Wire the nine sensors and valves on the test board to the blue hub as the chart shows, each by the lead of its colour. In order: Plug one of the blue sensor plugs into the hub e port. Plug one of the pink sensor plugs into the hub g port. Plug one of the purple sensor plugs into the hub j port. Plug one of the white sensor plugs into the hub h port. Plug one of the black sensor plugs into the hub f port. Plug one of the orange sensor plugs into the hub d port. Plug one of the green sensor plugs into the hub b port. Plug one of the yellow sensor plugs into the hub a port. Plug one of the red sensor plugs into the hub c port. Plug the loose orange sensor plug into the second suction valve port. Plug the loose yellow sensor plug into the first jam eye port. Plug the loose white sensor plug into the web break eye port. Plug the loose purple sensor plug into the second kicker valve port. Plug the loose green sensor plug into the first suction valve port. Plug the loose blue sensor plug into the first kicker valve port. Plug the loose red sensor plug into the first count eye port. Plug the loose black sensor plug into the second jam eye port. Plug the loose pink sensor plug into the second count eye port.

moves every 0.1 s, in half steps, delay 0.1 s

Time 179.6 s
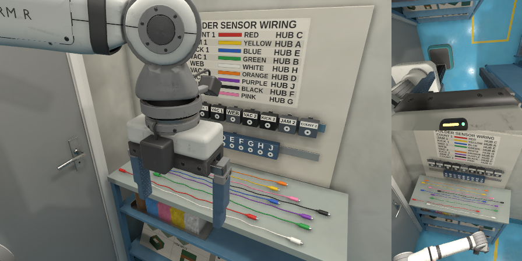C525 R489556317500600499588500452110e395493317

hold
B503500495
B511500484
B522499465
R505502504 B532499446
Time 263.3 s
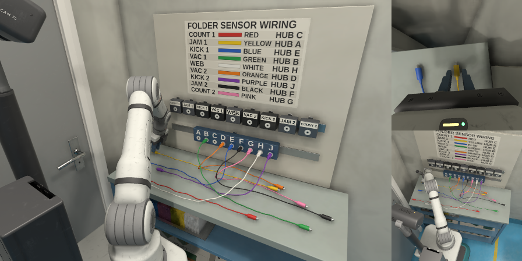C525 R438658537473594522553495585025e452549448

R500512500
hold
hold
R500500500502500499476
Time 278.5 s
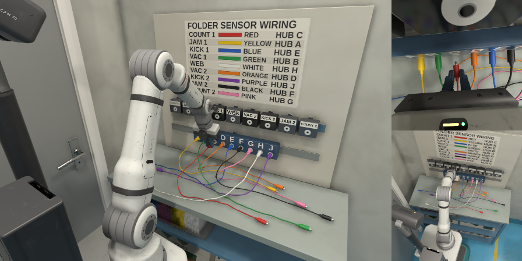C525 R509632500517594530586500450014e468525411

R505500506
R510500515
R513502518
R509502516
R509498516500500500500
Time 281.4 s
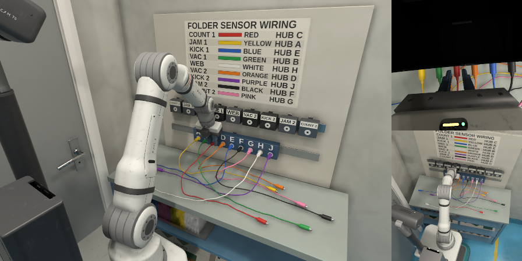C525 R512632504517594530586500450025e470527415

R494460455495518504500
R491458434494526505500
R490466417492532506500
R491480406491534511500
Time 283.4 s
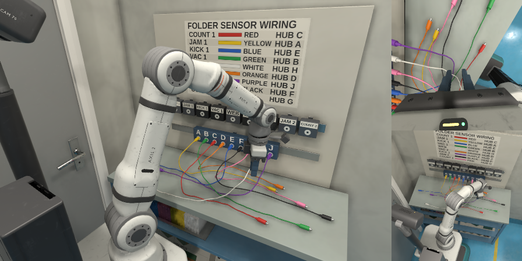C525 R547628437494600504486504401025e482522392

R576552519505536512500
R572554533506536510500
R569554544506536510500
R561550553506536510500
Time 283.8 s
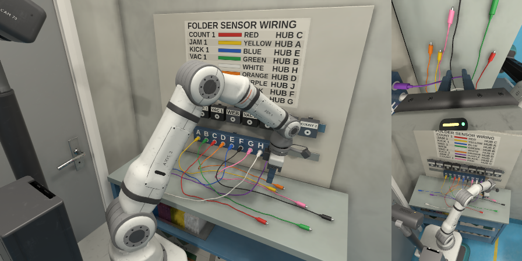C525 R564639441488599510460504408025e500532398

R555546559508534509500
R544538555508530506500
R533530548507524505500
R524522538505518503500
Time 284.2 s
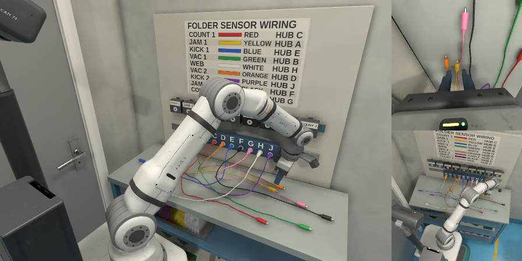C525 R575649452484597518439504421025e513544404

R515514524504512502500
R507506512
hold
hold
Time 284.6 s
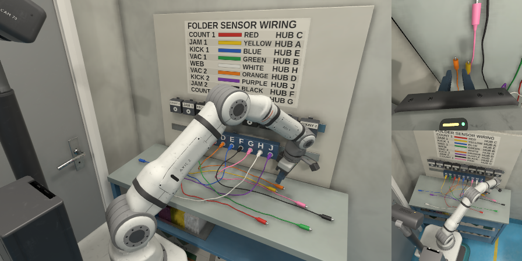C525 R579652457484596521432505427025e517549407

hold
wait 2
R502508499
R502518499
R503530497
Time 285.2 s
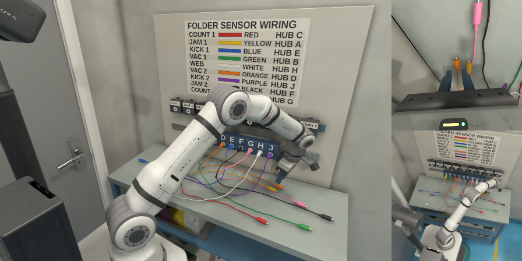C525 R579653457484596522432505427025e517549407

R503536497
R502532499
R500520500
R500510500
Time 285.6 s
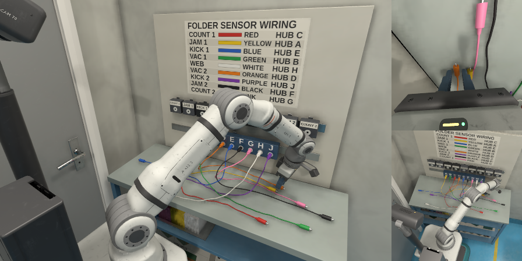C525 R579659457484596522432505427025e519552407

hold
hold
R500498500500498500476
hold
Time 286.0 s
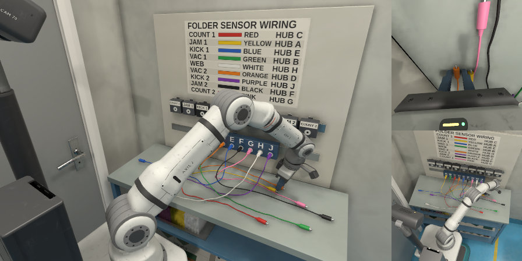C525 R579661457484596522432505427025e520553408

R500500500500500500500
hold
hold
hold
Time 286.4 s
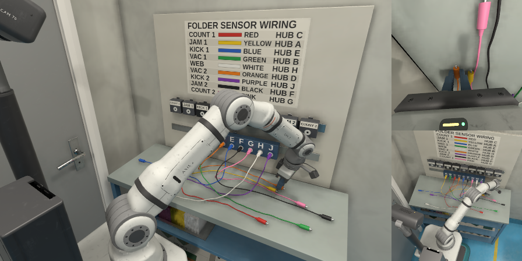C525 R579661457484596522432505427014e520553408

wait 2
R503496495
R509494489
R522492479
R531494469
R539496462
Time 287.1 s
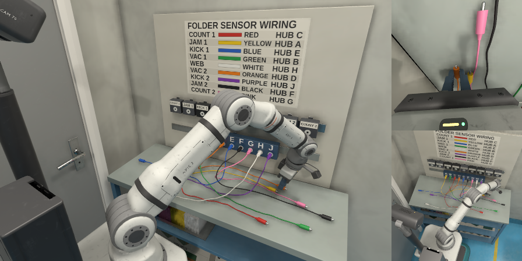C525 R581660455484596521432505427014e520553407

R542498460
R540502461
R536504465
R526504475
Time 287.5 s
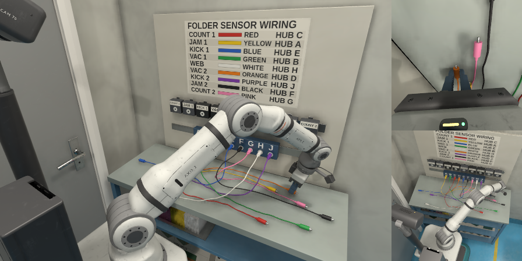C525 R590659447484596522432505427014e525556403

R517504486
R508502494499500498500
hold
hold
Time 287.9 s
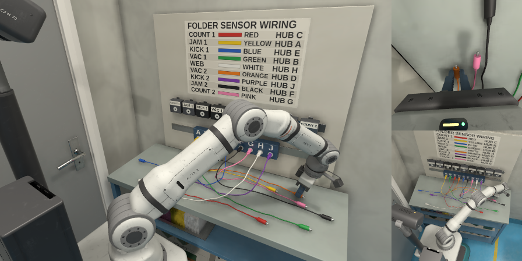C525 R594660444484596521432505427014e527558401

R500500500
R500500500500500500510
hold
hold
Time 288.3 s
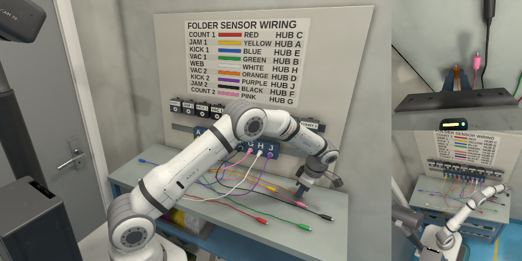C525 R594660444485597521432505427014e527558401

hold
hold
R500496500
R499490498499500498500
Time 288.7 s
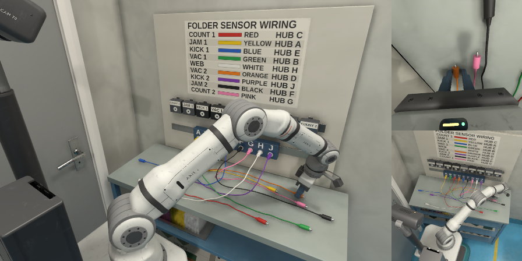C525 R594660444485597521432505427024e527558401

R499480498495500494500
R499476498490502488500
R498474501483502483500
R497478503479502478500
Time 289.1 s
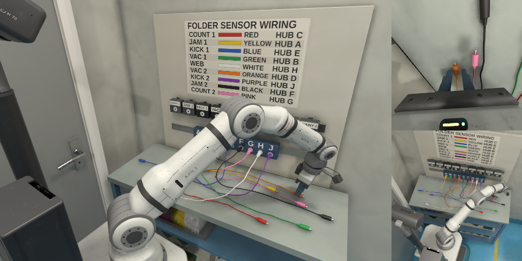C525 R594657443489598518432506427024e524555401

R497482503479502478500
R495486504480502480500
R497490503484502484500
R497494503491502489500
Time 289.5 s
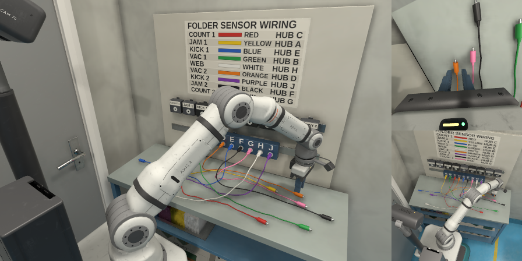C525 R593653444504600504432505427024e518549405

R498498501
R500500500499500498500
R500500500
hold
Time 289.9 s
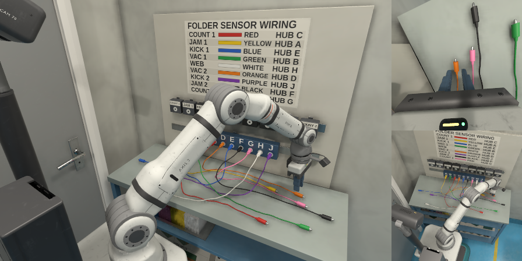C525 R593652444509600500432506427024e516548406

hold
hold
R500508500
R500518500
R503532500
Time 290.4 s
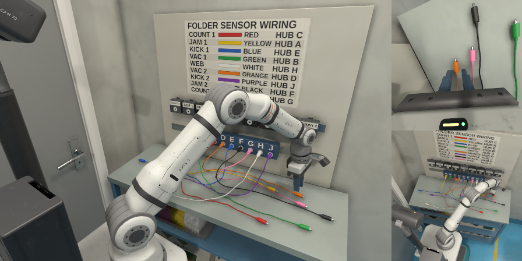C525 R593653444509600499432505427024e516548406

R504538502
R504534502
R501522502
R500510500
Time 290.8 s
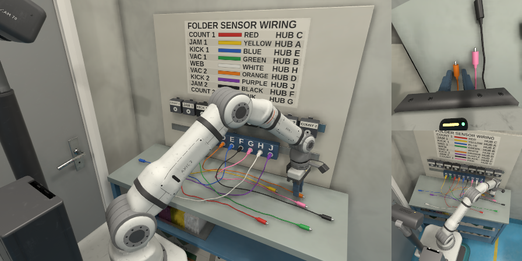C525 R593660445508600499432505427024e519551408

hold
hold
R500500500500500500477
hold
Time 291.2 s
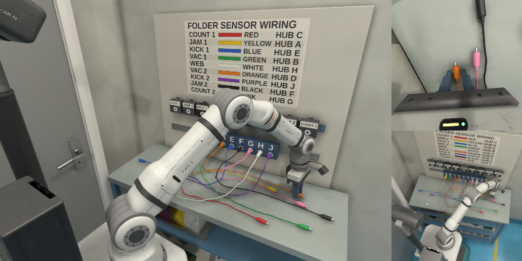C525 R593661445509600499432505427024e519552408

hold
hold
hold
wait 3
R499488498500498500500
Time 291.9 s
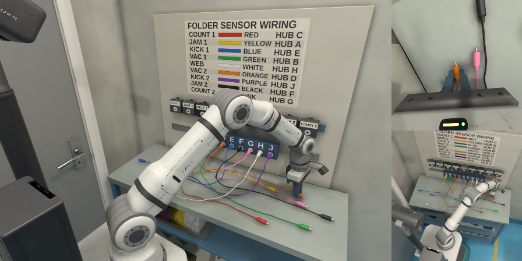C525 R593661445509600499432505427014e519552408

R497474497500496500500
R494450492500486500500
R489434491498476501500
R484424484498468501500
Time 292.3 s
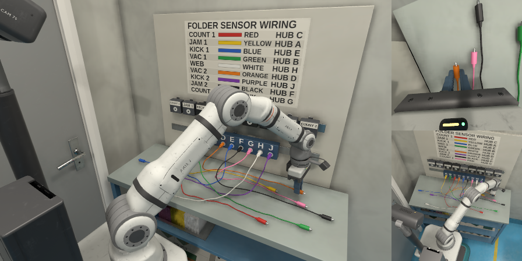C525 R593654444509600500437505422014e517549406

R479424478498464501500
R473424471498460501500
R469426469498460501500
R461430473498460501500
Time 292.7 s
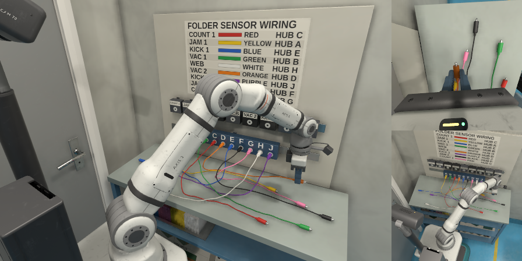C525 R588639439508600501460504409014e510540401

R455434478498460501500
R446440488498458501500
R439444499500460500500
R434450511500460500500
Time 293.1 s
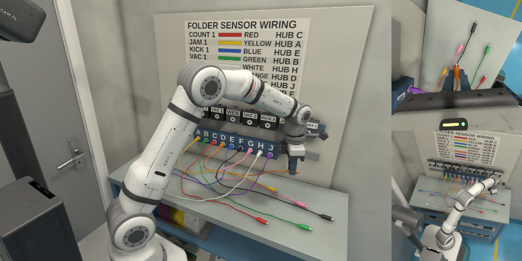C525 R578625435507600503488503401014e499531396

R431454521498460501500
R431460530497460500500
R432462534497460500500
R430464535498460501500
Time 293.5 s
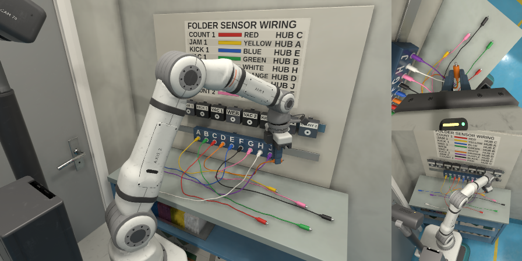C525 R564616440507600503517502401014e487524393

R431466540498458501500
R435468544500460500500
R435468547500460500500
R438470550500460500500
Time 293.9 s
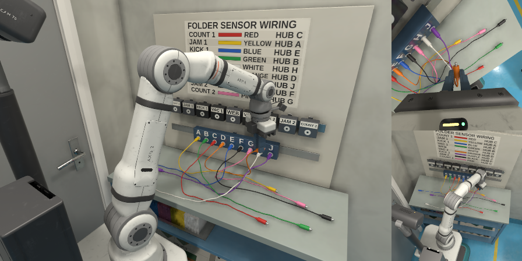C525 R550609448506600504545501410014e477521392

R444470555500460500500
R459472563498460501500
R477474569498460501500
R499480574500460500500
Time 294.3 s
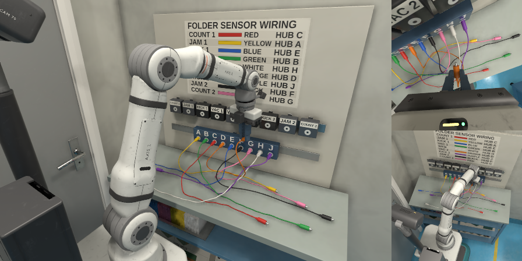C525 R540603460504600505569500427014e473520393

R514486572500462500500
R523492564500470500500
R524496556502478499500
R519496539502488499500
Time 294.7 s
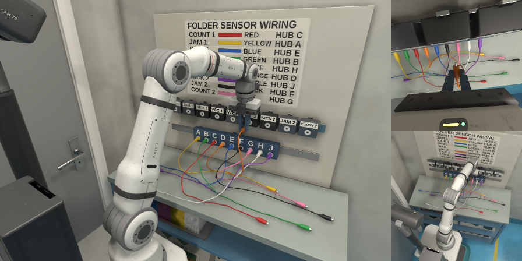C525 R543601475503600505584500446014e478524402

R512496521
R506498508
R501500502500500500500
hold
